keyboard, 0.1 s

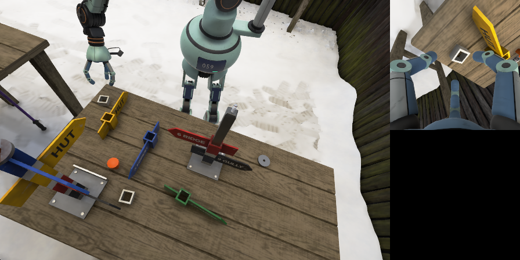R -341 635 606, 0 91 -41, 2 -41 -91, 72, tips 0 -44 147, 38 22 147, -38 22 147. Base. Camera 727, 11 86 50, 99 -13 0

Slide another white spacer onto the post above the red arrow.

> a2 f4 e1
